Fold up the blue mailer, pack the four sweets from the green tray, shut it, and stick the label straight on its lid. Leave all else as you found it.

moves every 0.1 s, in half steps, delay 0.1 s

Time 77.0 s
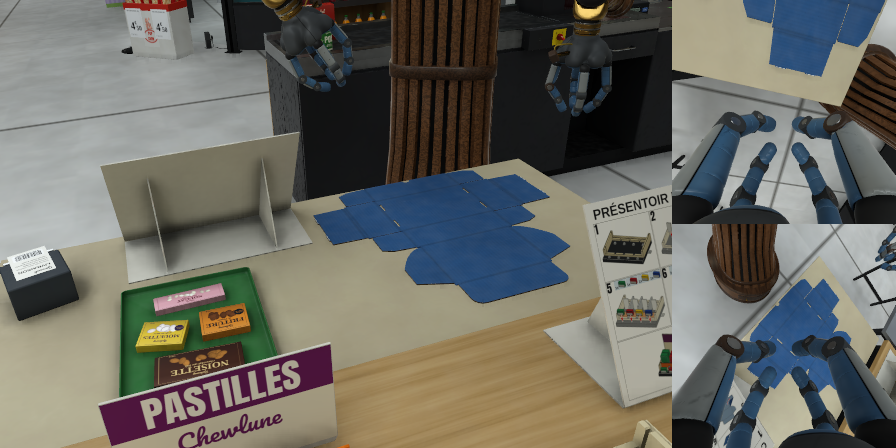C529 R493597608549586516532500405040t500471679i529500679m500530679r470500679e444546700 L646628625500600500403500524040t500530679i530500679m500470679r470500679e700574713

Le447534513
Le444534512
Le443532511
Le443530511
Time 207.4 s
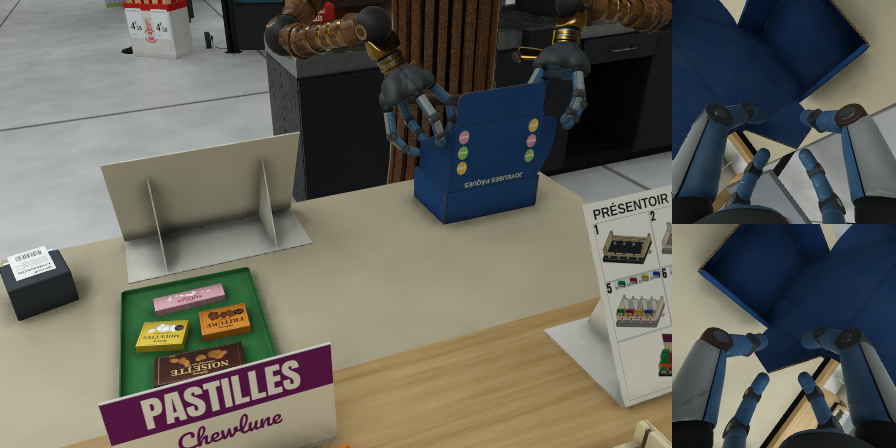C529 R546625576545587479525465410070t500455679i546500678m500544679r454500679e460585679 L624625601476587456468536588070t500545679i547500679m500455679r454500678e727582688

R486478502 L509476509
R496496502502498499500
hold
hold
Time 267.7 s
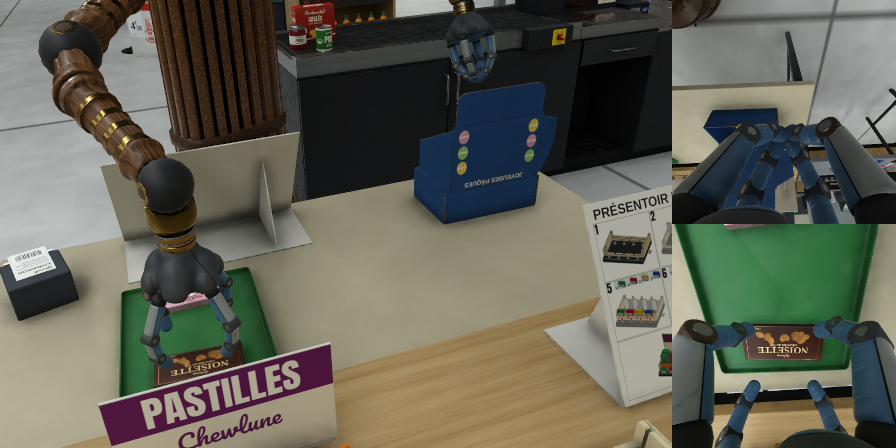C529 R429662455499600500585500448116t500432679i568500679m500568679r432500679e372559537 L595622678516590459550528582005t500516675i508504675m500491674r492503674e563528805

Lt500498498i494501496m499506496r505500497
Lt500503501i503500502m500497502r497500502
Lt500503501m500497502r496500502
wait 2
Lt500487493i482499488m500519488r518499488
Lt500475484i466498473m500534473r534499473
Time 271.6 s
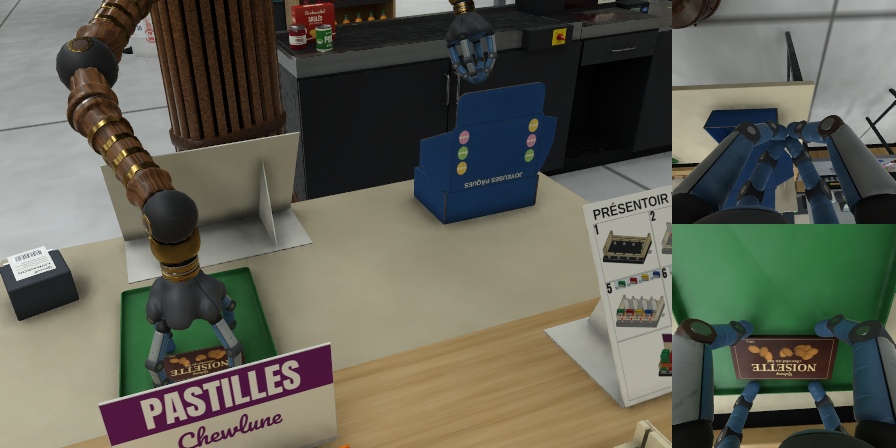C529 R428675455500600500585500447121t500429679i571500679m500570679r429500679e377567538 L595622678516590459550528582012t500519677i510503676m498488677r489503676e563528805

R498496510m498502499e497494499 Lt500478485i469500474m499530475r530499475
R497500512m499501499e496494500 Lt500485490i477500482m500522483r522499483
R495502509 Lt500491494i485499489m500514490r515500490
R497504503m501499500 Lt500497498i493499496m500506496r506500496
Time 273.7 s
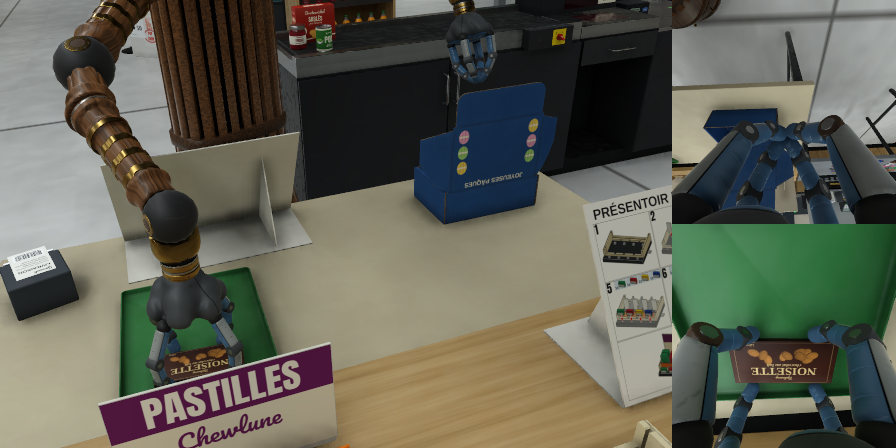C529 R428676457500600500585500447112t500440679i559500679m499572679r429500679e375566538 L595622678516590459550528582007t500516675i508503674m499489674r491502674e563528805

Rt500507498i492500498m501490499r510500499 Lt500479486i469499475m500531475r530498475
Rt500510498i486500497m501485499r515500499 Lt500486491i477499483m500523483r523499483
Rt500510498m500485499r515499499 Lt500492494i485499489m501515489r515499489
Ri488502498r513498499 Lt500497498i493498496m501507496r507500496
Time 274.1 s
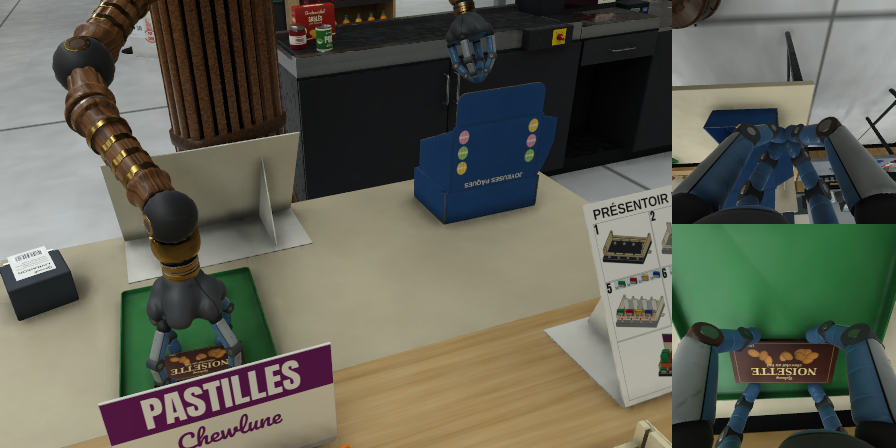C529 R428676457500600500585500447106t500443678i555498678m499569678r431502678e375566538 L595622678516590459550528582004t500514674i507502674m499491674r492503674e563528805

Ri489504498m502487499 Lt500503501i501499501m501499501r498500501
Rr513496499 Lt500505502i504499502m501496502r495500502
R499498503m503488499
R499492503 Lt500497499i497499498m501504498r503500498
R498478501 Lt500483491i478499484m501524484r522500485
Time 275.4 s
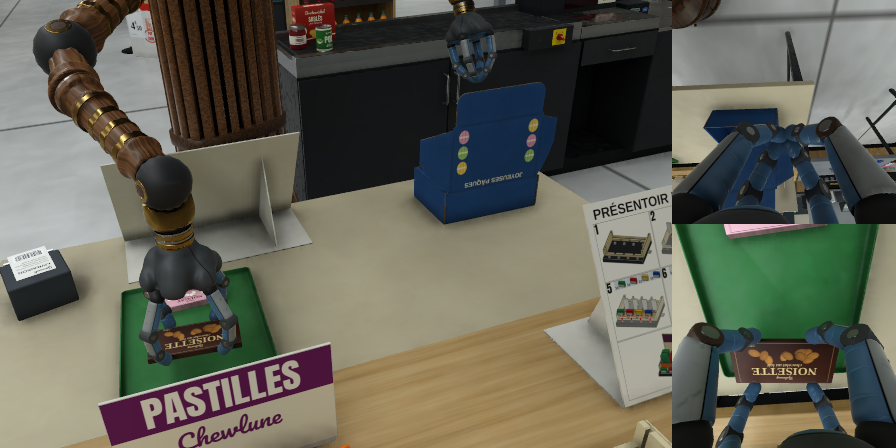C529 R428662457499600500585501447105t500443678i555499678m498568679r432502679e369559537 L595622678516590459550528582007t500515675i508502674m500489674r491502674e563528805

hold
Lt500489494i484500490m500517490r516499490
Lt500476486i467499475m500534476r533499476
Ri490507497m506488498r513492498 Lt500473482i463500468m500538469r537499469
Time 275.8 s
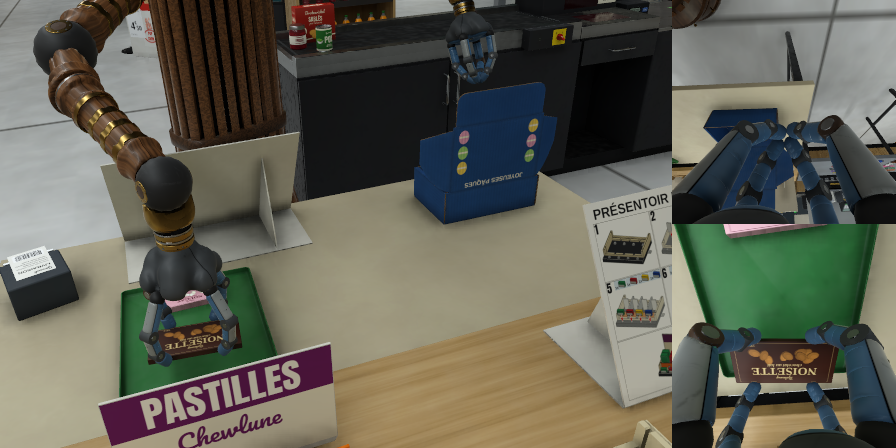C529 R428662457499600500585501447105t500443679i555499678m498568679r432501679e369559537 L595622678516590459550528582013t500519676i512503676m499486676r488502676e563528805

Lt500481487i471499477m500529477r528499477
Lt500487492i479499485m500521485r520499485
Lt500493496i487498492m501513492r512500492
Lt500499498i495499497m501505497r504500497
Lt500505501i504499502m501496502r496501502
Rt500508498i490508498m507489499r513492498 Lt500504501
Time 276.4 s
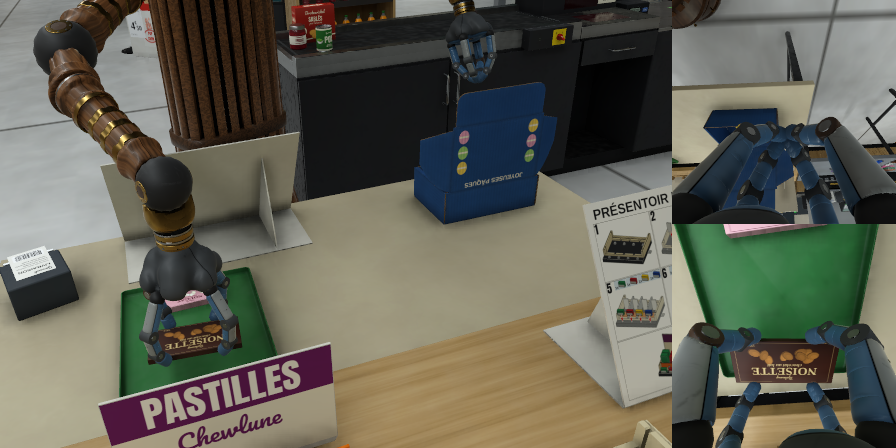C529 R428662457499600500585501447105t500443679i555499678m498568678r432501679e369559537 L595622678516590459550528582006t500515675i508502675m500490675r491503675e563528805

Li503499501
Lt500492497i490500494m500510494r510499494
Lt500480489i472499480m500528480r528499481
Lt500472481i461499466m500539466r539499467
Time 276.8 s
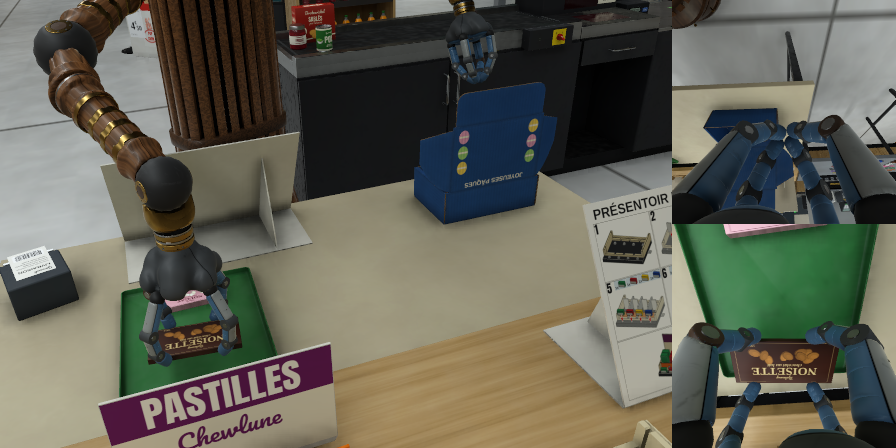C529 R428662457499600500585501447105t500443678i555499678m498568679r432501679e369559537 L595622678516590459550528582010t500518676i510502676m500488676r490503675e563528805

Rm508488498 Lt500479485i469499474m500532474r531499474
Lt500485490i477500482m500524482r523499482
Lt500491494i484500489m499516489r515498489
R511486515 Lt500497497i493501495m499508495r507499495
R536464541 Lt500503501i501501501m499499501r499499501
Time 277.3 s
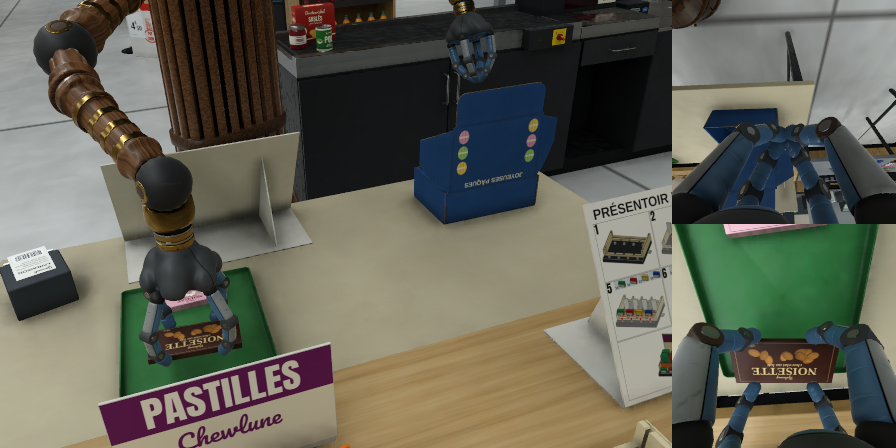C529 R428662457499600500585501447105t500443678i555499678m498568679r432501679e369559537 L595622678516590459550528582005t500515675i508503674m500490674r492503674e563528805

R557448562 Lt500504502i504501502m500496502r496499502
R565450569e490476498 Lr497499502
R568460572e502478495
R570470576502498499500e510486493 Lt500490494i486500491m500515491r514499491
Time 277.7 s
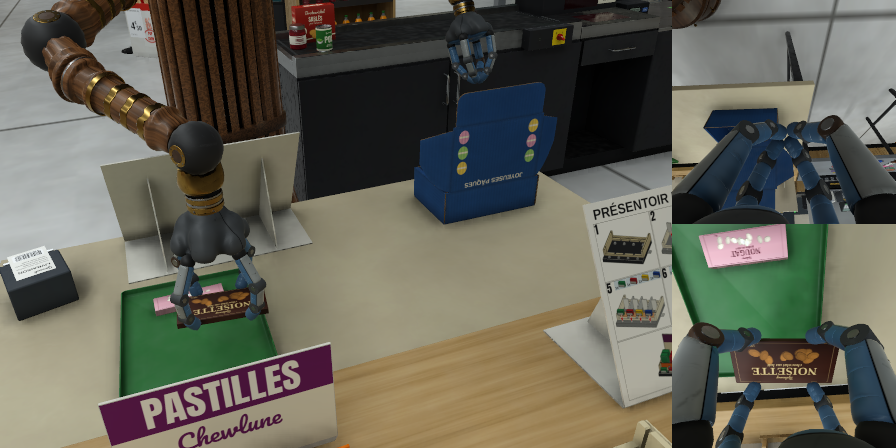C529 R441652470499600499585500447105t500443678i555499678m498568679r432501679e365554537 L595622678516590459550528582013t500519677i511503676m500487676r489502676e563528805

R572476577e518490492 Lt500477486i469499477m500532477r531499477
R572478577502498499500e524494491 Lt500472480i462499466m500539466r538499466
R572480577e529496491 Lt500479485i469499474m500532474r531499474
R571482578502498499500e533500491 Lt500485489i476499482m500524482r523500482
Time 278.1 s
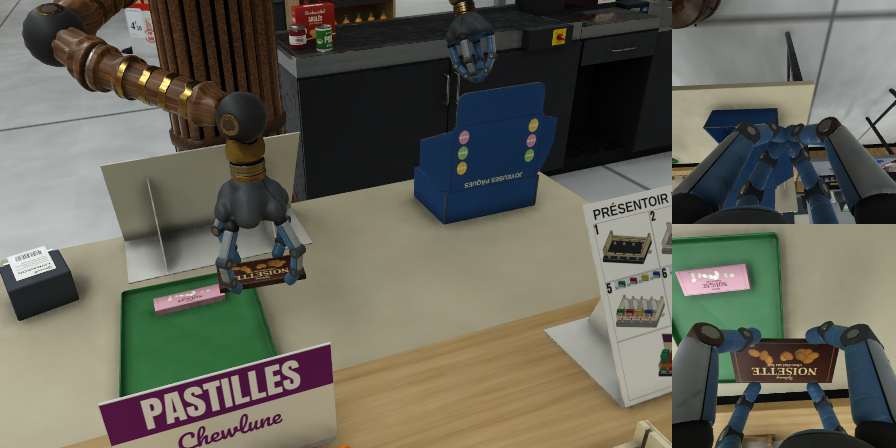C529 R457647487500600499585500448105t500443678i555499678m498568679r432501679e367551536 L595622678516590459550528582003t500514675i507503674m500491674r493503674e563528805

R571482578e538502491 Lt500491494i484498489m500516489r515500489
R573480579502498499500e544502491 Lt500497497i492498495m501508495r507500495
R572480577e549502491 Lt500502501i501498501m500499501r499501501
R571482578e553502491 Lt500504502i504498502m500496502r496501502
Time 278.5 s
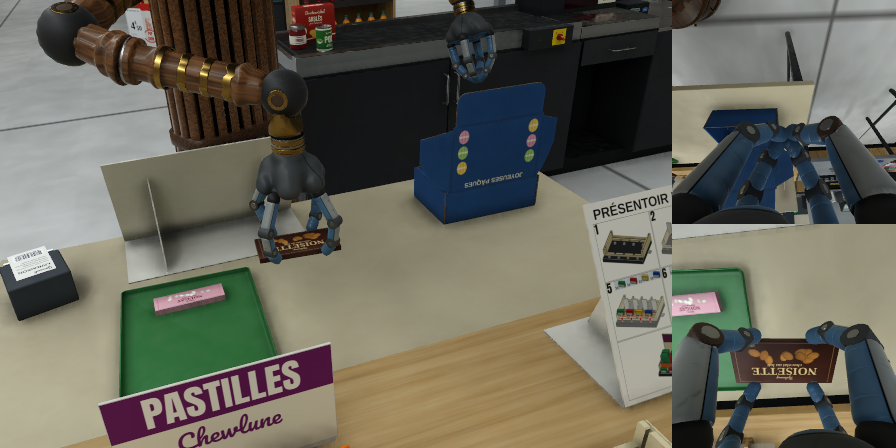C529 R473643504500600499586500449105t500443678i555499678m498568679r432501679e374551534 L595622678516590459550528582006t500516675i508503674m500490674r492503674e563528805

R567484579502498499500e551500492
R562486582e552502494 Li502499501
R555486583500498500500e548502495 Lt500489495i486499492m500514491r514500492
R552490584e549506497 Lt500477486i469499477m500531476r531499477
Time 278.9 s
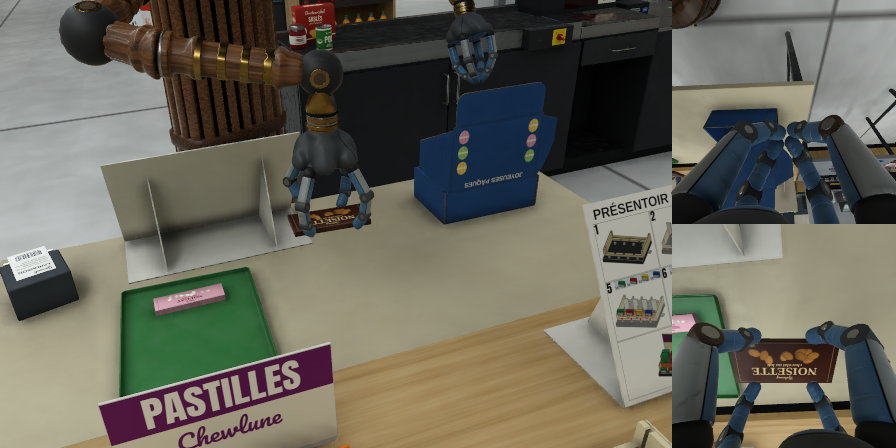C529 R488640522500600500586500449105t500443678i555499678m498568679r432501679e385551532 L595622678516590459550528582013t500519677i511502676m500487676r489504676e563528805

R549492588502498499500e550508499 Lt500472480i462499466m501539466r538499467
R543494590e547510501 Lt500479485i469499474m501531475r531499475
R537498591500498500500e547512503 Lt500485490i477500483m500523483r523499483
R532500593e546514503 Lt500491494i485500489m500515489r516498489
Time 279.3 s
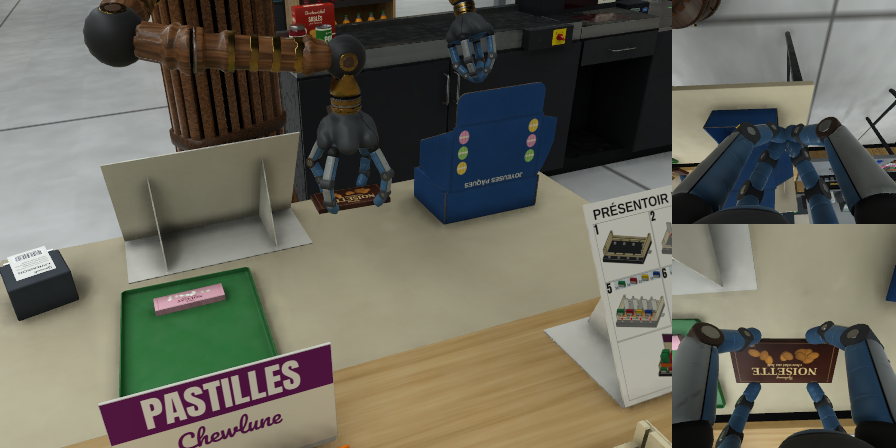C529 R499639541500600500587500450105t500443678i555499678m498568679r432501679e395552532 L595622678516590459550528582003t500514675i507502674m499491674r493503674e563528805

R527502598502498499500e546514505 Lt500497497i493500495m500507495r508498495
R522504600e545516506 Lt500503501i501501501m500499501r499498501
R518506602502498499500e545518508 Lt500504502i504501503m500496503r496498503
R514510603 Li504501502m500497502
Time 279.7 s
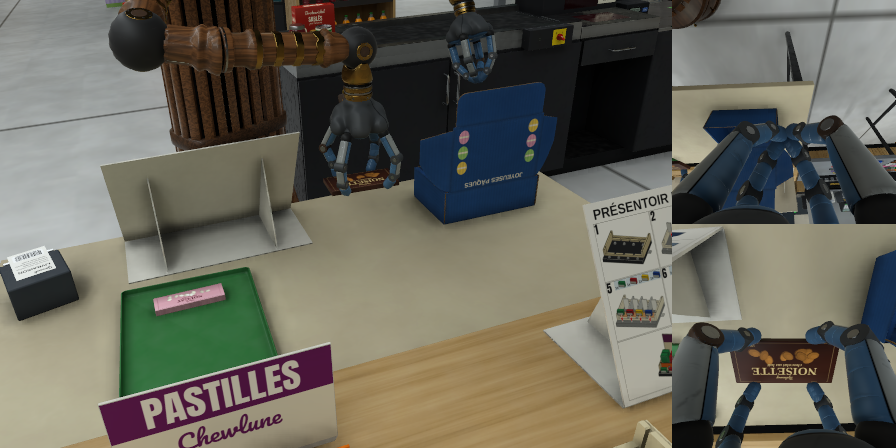C529 R505640563500600500587500451105t500443678i555499678m498568679r432501679e405555533 L595622678516590459550528582010t500518676i509503675m499488675r491503675e563528805

R513510602500496500500 Lt500498499i497501498m500504498r503498498
R514510599 Lt500484490i478500484m500522484r521499484
R520510592502498499500e561520518 Lt500473482i463499469m500536469r535499469
R527510582e565516521 Lt500475483i465499470m499534470r533498470
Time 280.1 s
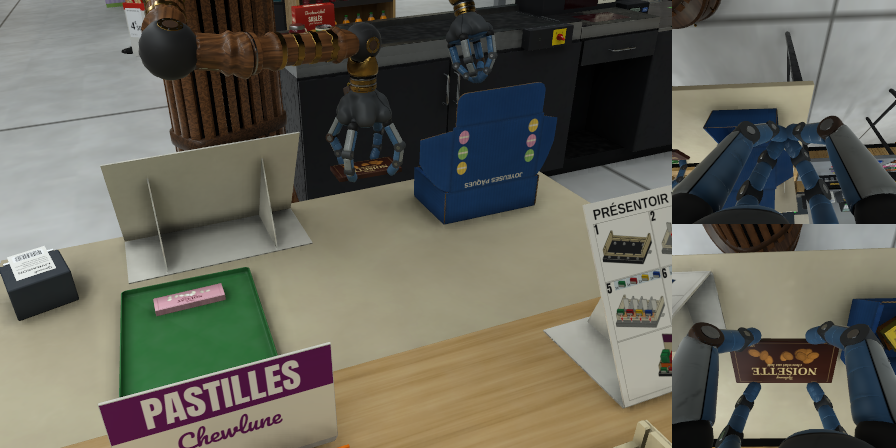C529 R509643583500600499588500453105t500443678i555499678m498568679r432501679e417560536 L595622678516590459550528582007t500516675i508503674m500490675r492502675e563528805

R537510571502498499500e569518526 Lt500482488i473499479m500526479r525499480
R548510562e572516529 Lt500489492i481499486m500519486r518500487
R556510551 Lt500495496i488498493m500511493r510500493
R564508539 Lt500501500i497498499m500503499r501500499
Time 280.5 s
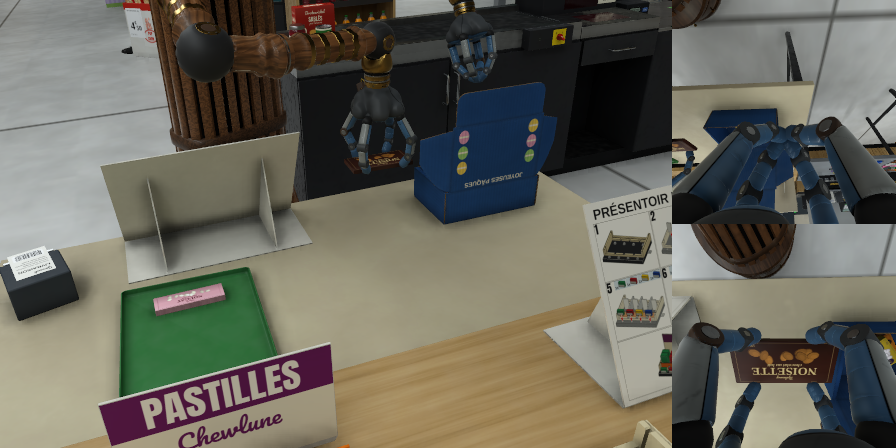C529 R519646601499600500589501454105t500443678i555499678m498568679r432501679e432564541 L595622678516590459550528582005t500515674i507503674m500490674r492502674e563528804

R574508528 Lt500505502i504498503m500496503r494500503
R583508519499498498500e577498538
R592508509e578492541 Lm500498501
R598506499e575494545 Lt500490495i487499491m500514491r514500492
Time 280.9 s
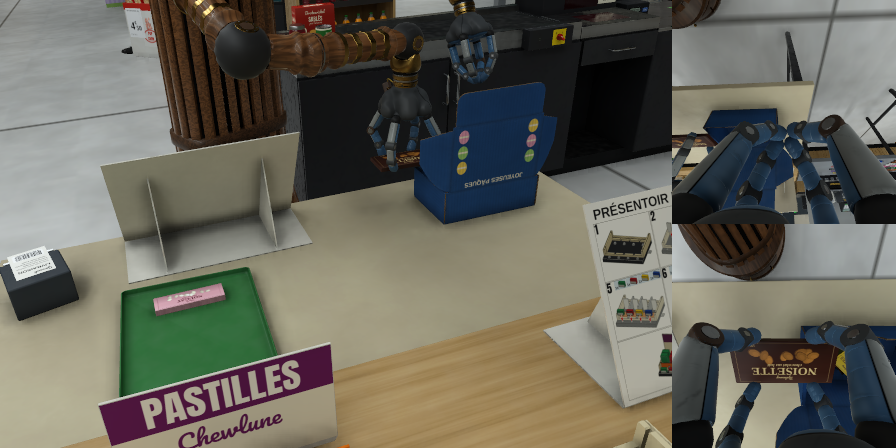C529 R537648607499600500589501454105t500443678i555499678m498568679r432501679e448565549 L595622678516590459550528582014t500520676i511501676m500486677r487502676e563528804

R601506496e575492549 Lt500477486i470499476m500531476r531499477
R603506495 Lt500472481i463499466m500539466r538499467
R603506495 Lt500480486i470499475m500531475r530499475
R603506495 Lt500486491i477500483m500523483r523500483
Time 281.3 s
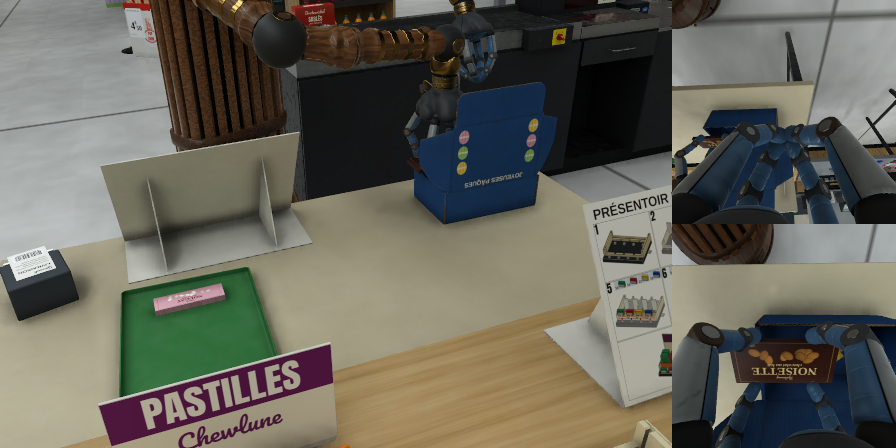C529 R560651606498600501589502454105t500443678i555499678m498568679r432501679e465563561 L595622678516590459550528582003t500513674i507502673m499491674r492502673e563528804

R592516495 Lt500492495i485500490m499515490r515501490
R568538495e554506565 Lt500498499i493501496m499508496r507501496
R540556495e535516552 Lt500503501i502501501m499499501r499500501
R515560495e517526538 Lt500505502i505501502m499496502r496500502
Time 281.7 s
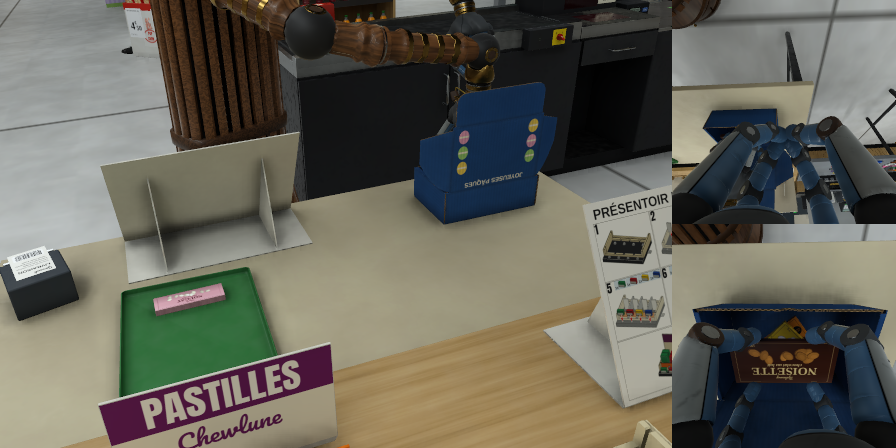C529 R579657606498600501589502454105t500443678i555499678m498568679r432501679e480564576 L595622678516590459550528582007t500516675i508502674m499490675r491503674e563528804

R500552496e505526524 Lr496500502
R496538495e503520516 Lm499499501
R497522497t500504499i494504499m504493499r507496499 Lt500489495i485500492m500516491r514499492
Rt500501500i499500500m500499500r501500500 Lt500477486i468499477m500532477r531499477
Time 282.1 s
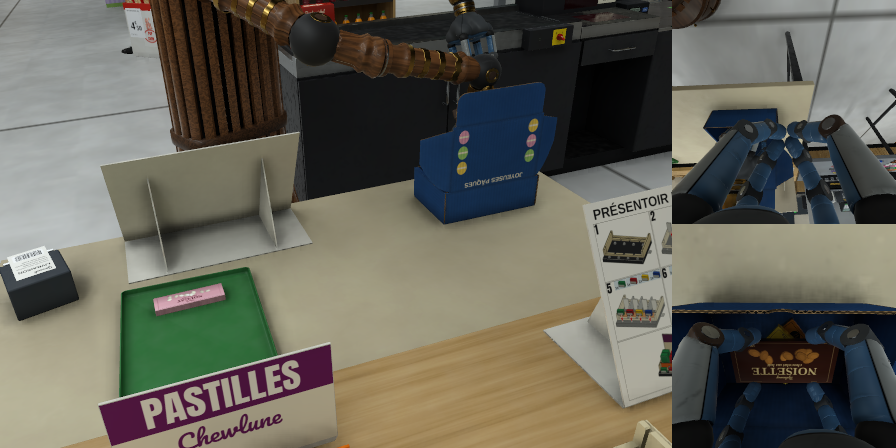C529 R580668605499600500589501454105t500443678i555499678m498568678r432501679e482569582 L595622678516590459550528582013t500520677i512503676m498487676r488503676e563528804

Rt500499500i501500500m500501500r499500500 Lt500472480i461499466m500539466r539499466
Rt500499500i502501500m501502500r499500500 Lt500479485i469499474m500531474r531499474
Rt500498500i503501500m501502500r498499500 Lt500485490i477499482m501524482r524499482
Rt500497500i503501500m501503500r497499500 Lt500491494i485499489m501516489r516500489
Rt500488500i513501500m501508500r492498500 Lt500496497i493500495m501508495r508500495
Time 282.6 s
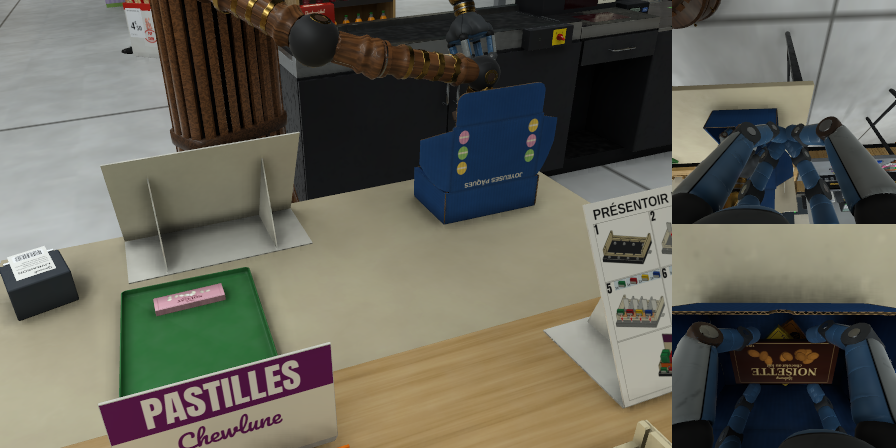C529 R580669605500600500589500454109t500441679i557498678m497570678r430502679e482569582 L595622678516590459550528582003t500515674i507503674m499492674r492504674e563528805

Rt500484500i515501500m502510500r490498500 Lt500502501i501500501m502499501r499500501
Rt500489500m502507500r494499500 Lt500504502i504500503m502496502r496500502
Rt500496500i506501500m501501500r499500500 Li503500502
Rm500497500r503500500 Lr498501501
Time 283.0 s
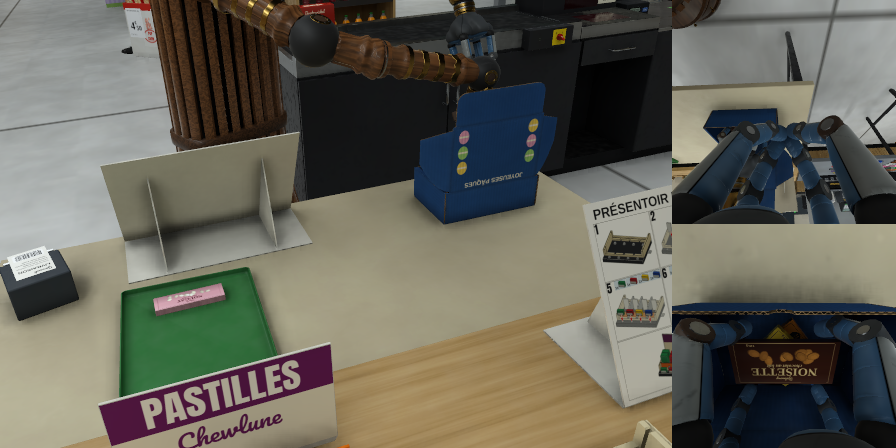C529 R580669605500600500589500454133t500426679i571499678m500579678r421500679e482569582 L595622678516590459550528582010t500519676i510503676m500489676r490504676e563528805

Rm500496500r504500500 Lt500489494i485499491m500515491r514500491
Rm500495500r505500500 Lt500477486i469499476m500532477r531499477
Lt500474482i464499469m500536470r536499470
Lt500481488i472499478m500527479r527499479
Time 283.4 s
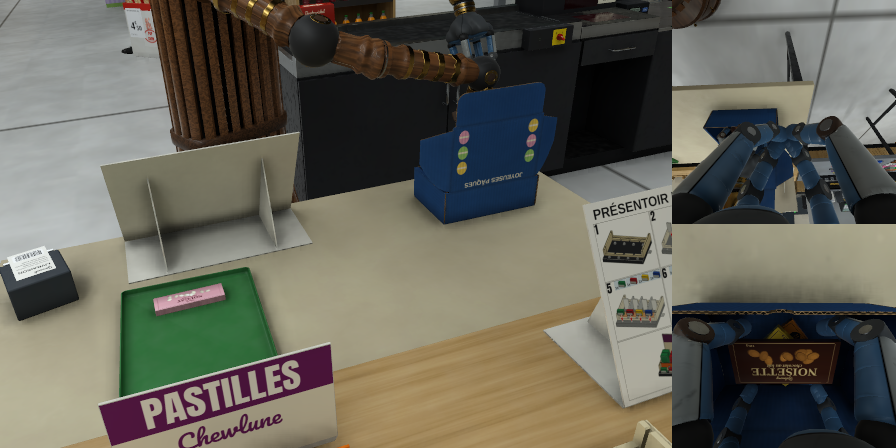C529 R580669605500600500589500454128t500426679i573500678m500574678r426500679e482569582 L595622678516590459550528582003t500515675i507503674m500492674r492504674e563528805

Lt500488492i480499486m500519486r519499487
Lt500494496i488500492m500511493r511498493
Lt500499499i497500498m499503498r503498498
Lt500504501i504500502m499496502r496498502
Lt500503501i503501502
hold
R495496498 Lt500490495i486500491m499514491r513499492
R493496499 Lt500477487i469499477m499530477r529499478
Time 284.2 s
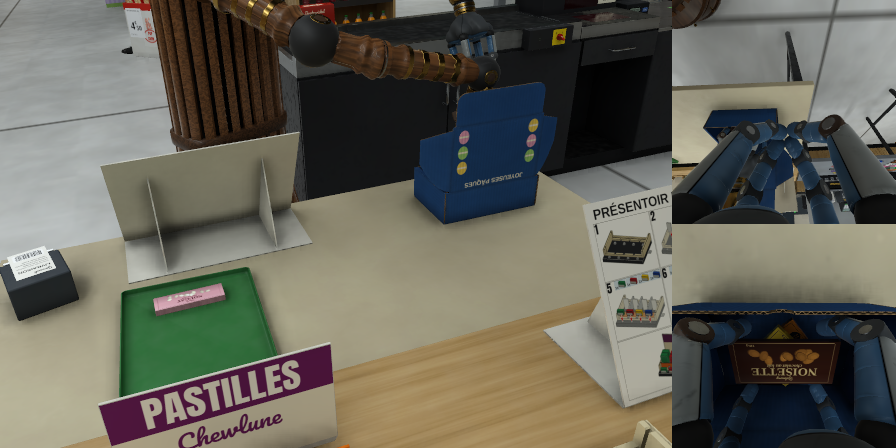C529 R580669605500600500589500454128t500426679i573500678m500574678r426500679e482569582 L595622678516590459550528582013t500520676i511504677m499487676r488502676e563528805

Lt500472481i462499466m499537466r537499467
Lt500479486i469499474m499530475r530499475
Lt500485490i476499482m500522483r522500483
Lt500491494i484499489m500515490r514500490
Lt500497498i492498495m500507496r506501496
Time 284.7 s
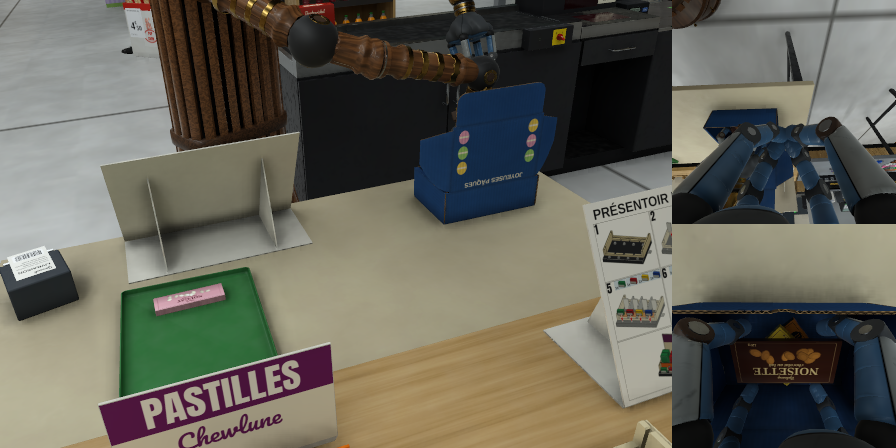C529 R580669605500600500589500454128t500426679i573500678m500574678r426500679e481569581 L595622678516590459550528582005t500515675i507503674m499490674r492503674e563528805

Lt500503501i501498501m500499501r498501501
Lt500505501i504498502m500496502r495501502
Lt500503501r496501502
Lt500498500i498499499m500502499r502500500
Lt500484492i479499486m500522486r522499487
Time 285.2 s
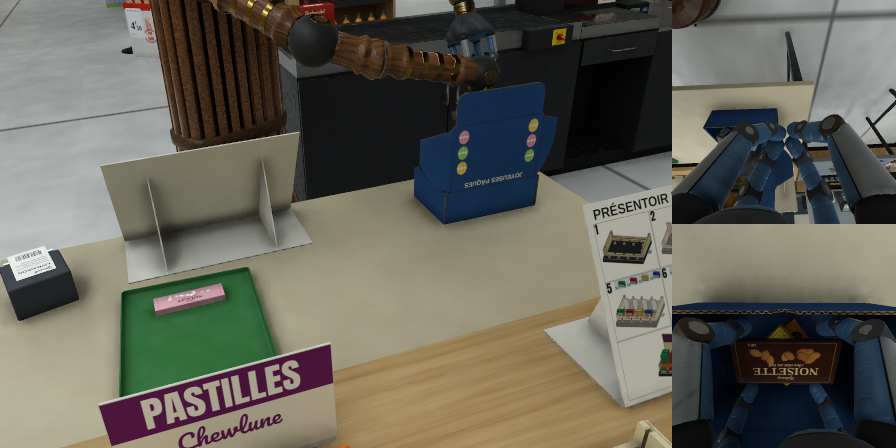C529 R580669605500600500589500454128t500426679i573500678m500574678r426500679e481569581 L595622678516590459550528582013t500520676i511501676m499486676r487504676e563528805

Lt500473483i465499471m500536471r537498471
Lt500474482i465499469m501536469r536499469
R498496501 Lt500481487i473499477m501528477r529498477
R496466502 Lt500488492i480500485m500520485r521498485
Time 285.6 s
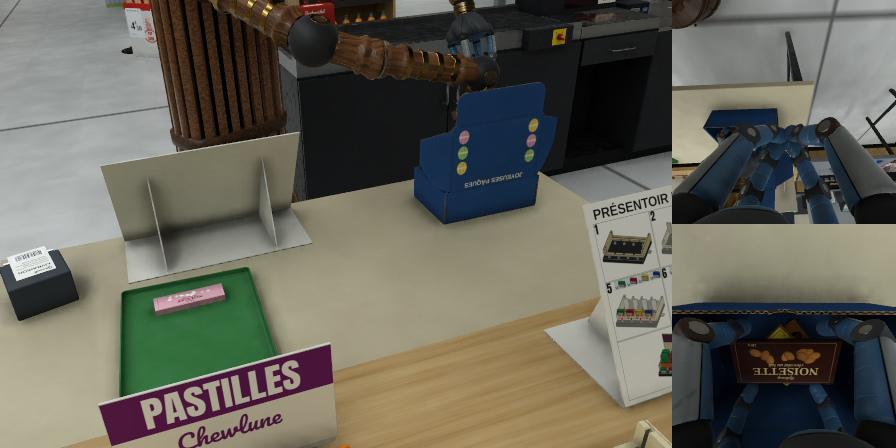C529 R580669605500600500589500454128t500426679i573500678m500574678r426500679e481569581 L595622678516590459550528582003t500514675i506501674m498491674r492503674e563528805

R494424501t500501500i499500500m500499500r501500500 Lt500494495i488501491m500512491r513498491
R476414500t500507500i493500500m500493500r507500500e487462462 Lt500500499i496501497m500504497r505497497
R451432503t500512500i488500500m500488500r512500500e473470451 Lt500505502i505501502m501496502r496498502
R425458504t500512500i488500500m500488500r512500500
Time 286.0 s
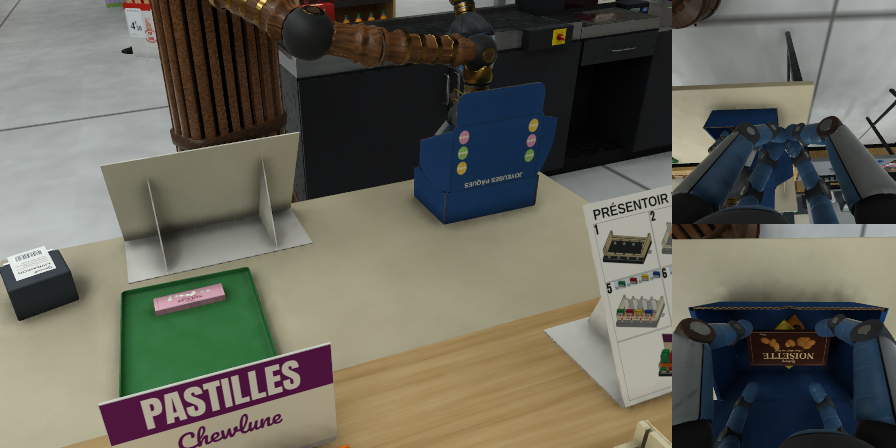C529 R576655605500600500589499454120t500431679i569500679m500570678r430500679e479564575 L595622678516590459550528582008t500516675i508502675m498489675r491503675e563528805

R404478502t500512500i488500500m500488500r512500500 Li503501502
R393488502t500511500i488500500m500488500r512500500 Lt500492496i489500494m500511494r510499494
R390490504t500502500i497500500m500497500r504500500e434506447 Lt500480488i472499480m500528480r527499480
R392490505t500501500i500500501e434502451 Lt500472480i461499466m500539466r538499466
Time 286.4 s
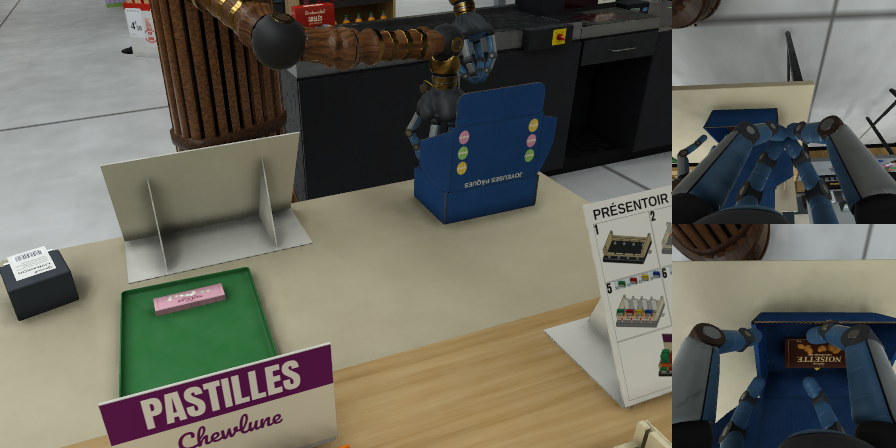C529 R556650606501600500589499454090t500446679i555500679m500555679r445500679e465564560 L595622678516590459550528582007t500516675i508502675m500489675r491502675e563528805

R392490505t500503500i497500500m500497500r503500500e434506457 Lt500478484i467499472m500533472r532499473
R394490500t500504499i495500499m500495499r505500499e433506460 Lt500484490i475499481m500525481r524499482
R401490490t500501500i499500500m500500501r501500500e432502463 Lt500490494i483499488m500517488r516500489
R410490482t500501500i499500500m500498500r502500500e434498466 Lt500496497i491498494m499509494r509500494
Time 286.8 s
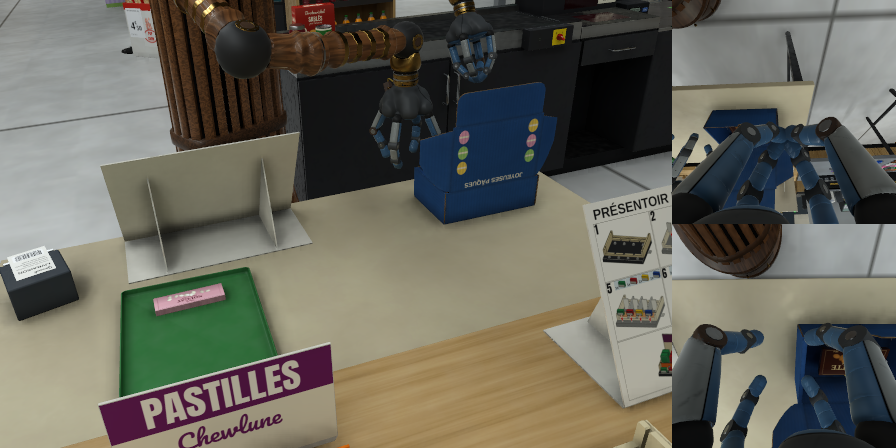C529 R536648606501600500589499454086t500448679i553500679m500554678r447500679e448565549 L595622678516590459550528582004t500514674i507502674m500491674r492502674e563528805

R420488473t500503499i496500499m500496499r504500499 Lt500502500i499498500m499501500r500501500
R427490461t500500501i499500500m500499500r500500501 Lt500505502i504499502m499497502r495501503
R436490450t500501500i498500500m500498500r502500500
R446488439501498502500t500499501i501500501m500500501r499500501e437480474 Lt500501500i501499500m499500500r499500500
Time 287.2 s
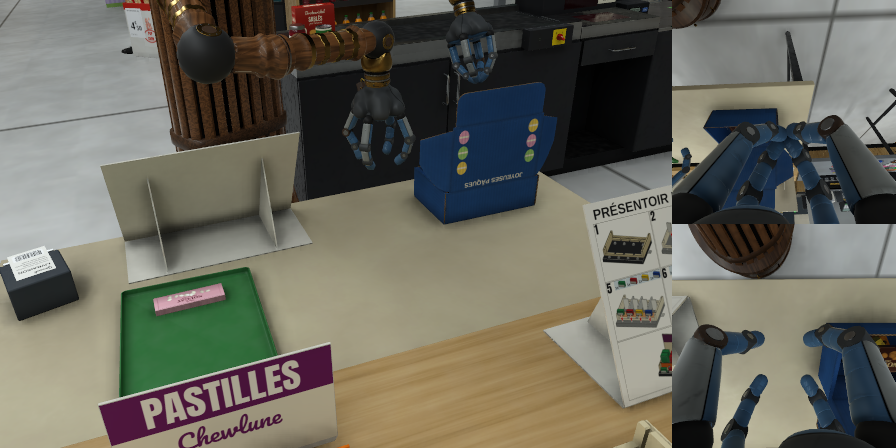C529 R518645601501600500589499455082t500449678i550500678m500551678r450500678e432564542 L595622678516590459550528582010t500518676i509502675m499488676r490503675e563528805

R455488430 Lt500486492i481499487m500520487r519499487
R463488420 Lt500474484i465499472m501536472r535499472
R473488411 Lt500474482i463499468m501538468r537499469
R480486404e454476486 Lt500481488i471499478m501530477r529499478
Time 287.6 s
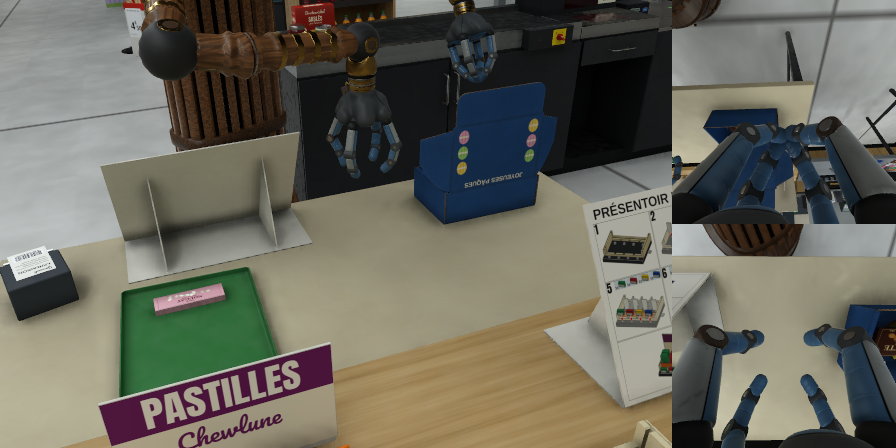C529 R508642583501600500590500455083t500448679i551500679m500551679r449500679e417560536 L595622678516590459550528582003t500514674i506502674m498491674r492503674e563528805

R483486400e461470487 Lt500487492i479500485m500522485r521500485
R481488401e460476490 Lt500493495i487500491m500514491r514500491
R475490406e459482492 Lt500499499i495501497m500506497r506500497
R467492409e457484493 Lt500504502i504501502m500497502r497501502
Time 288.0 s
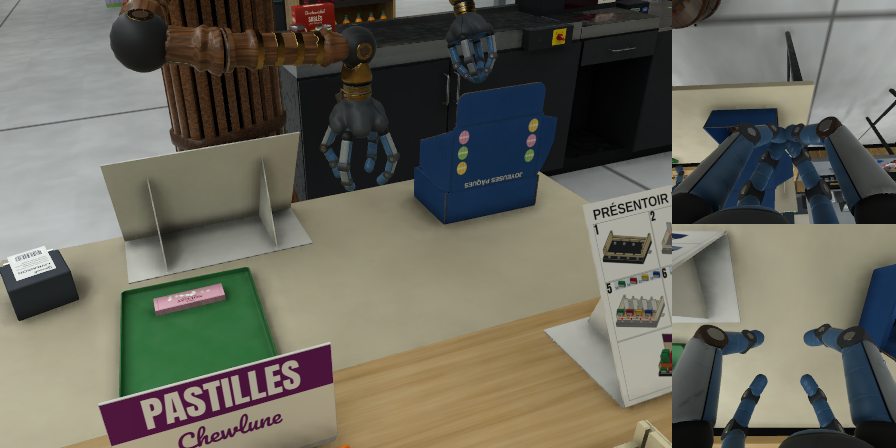C529 R504640561500600501590500456083t500448679i551500679m500551679r449500679e406555533 L595622678516590459550528582005t500515675i507502674m498491675r491504675e563528805

R462496416e454486495 Lt500504502i504501502m500496502r496500502
R455498421 Lr497500501
R449500427 Lt500499499i499500499m500502499r502499499
R441504433 Lt500485492i480499487m501522486r521499487
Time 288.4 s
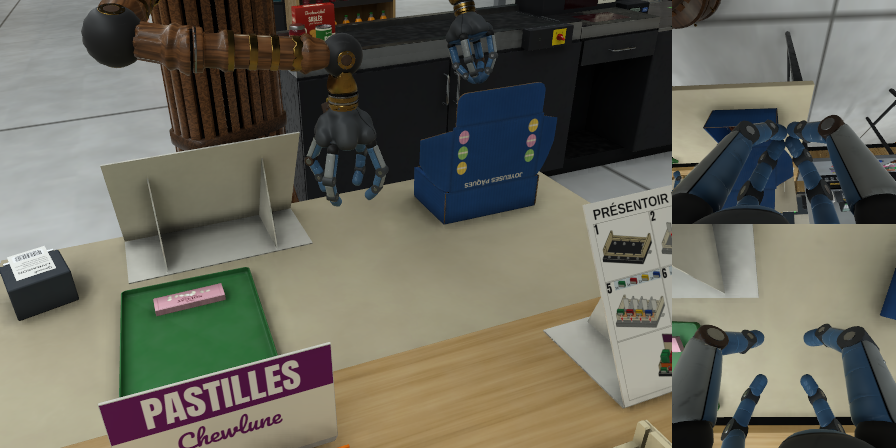C529 R496639542500600501590500455083t500448679i551500679m500551679r449500679e394552532 L595622678516590459550528582013t500520677i511503676m498487677r488504676e563528805

R435506440e444494503 Lt500474483i465498472m501537471r536498472
R429510445498498501500e443490504 Lt500473481i463499468m501538467r537498468
R422512450e438494509 Lt500480486i471499477m501530476r530499476
R415514458e429496513 Lt500486491i478500485m502522484r522499484
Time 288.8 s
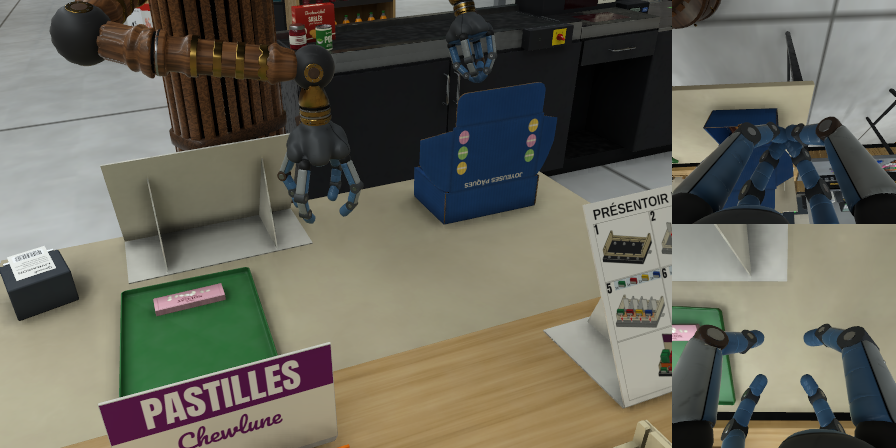C529 R481641529500600500590500456083t500448679i551500679m500551679r449500679e380551533 L595622678516590459550528582003t500514675i506502674m498492674r492504674e562528805

R410516462e424498517 Lt500492495i486500491m502515490r515500490
R405518464e424502521 Lt500498498i494501496m502506496r506500496
R401520466e423498524 Lt500503502i503501502m502497502r497499502
R402520468 Lt500503502i503501502
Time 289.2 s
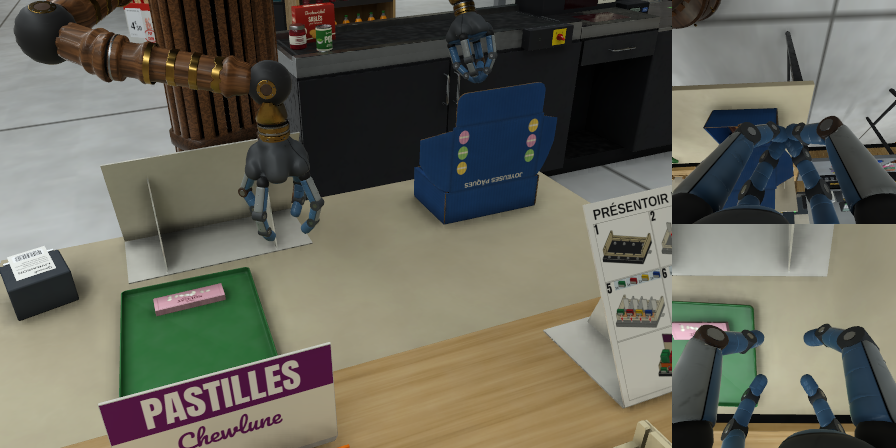C529 R461645520500600500590500456083t500448679i551500679m500551679r449500679e363550537 L595622678516590459550528582007t500517676i508503675m498490675r491504675e563528805

R402520468 Lt500502501
R402520468 Lt500499499i499500499m501502499r501499499
R402520468500498500500e437494531 Lt500485491i480499487m500520486r520499487
R403524470e443492530 Lt500474483i466499472m500535471r535498472
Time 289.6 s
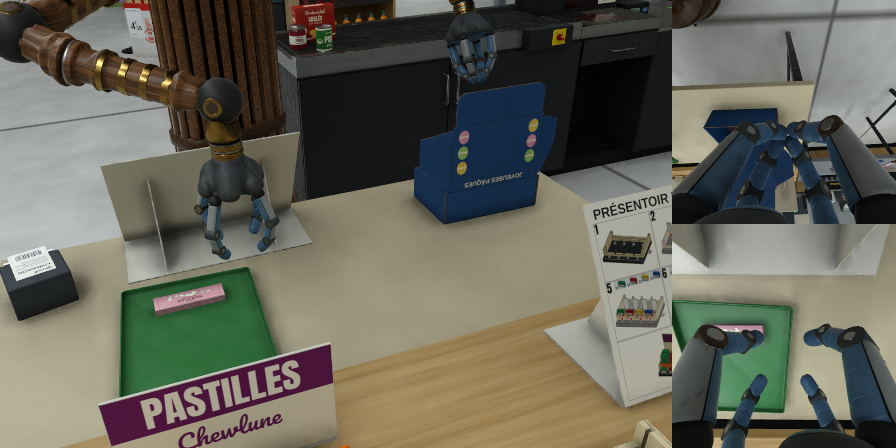C529 R439650513500600500590500457083t500448679i551500679m500551679r449500679e346551544 L595622678516590459550528582010t500519677i509504676m500489676r490503676e563528805

R405530471 Lt500476484i467499472m500534472r533499473
R411542473 Lt500483489i475499480m500526480r525499481
R415550473 Lt500489493i483499488m499517488r517500488
R442538483 Lt500495497i491499494m499509494r509500494
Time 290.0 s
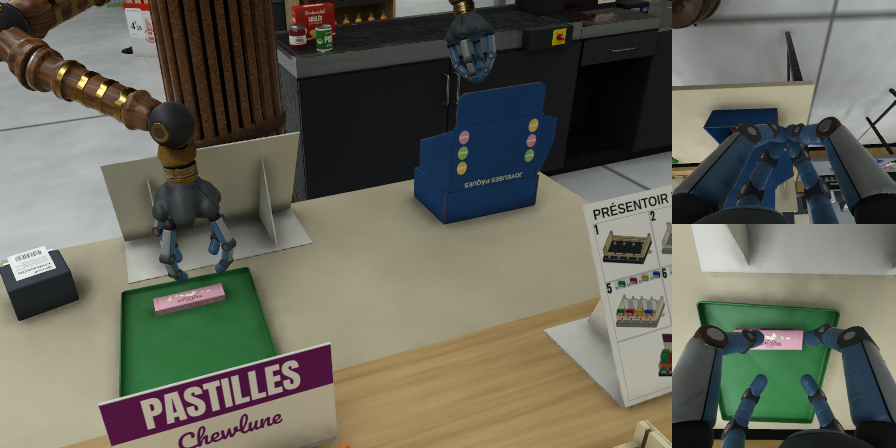C529 R419658506500600500590500457083t500448679i551500679m500551679r449500679e333551552 L595622678516590459550528582004t500515675i507503674m500491675r493503674e563528804

R478514495 Lt500501500i499500500m499501500r501500500
Lt500504501i503500502m499497501r497501502
R501496502 Lt500503501
Lr498500501
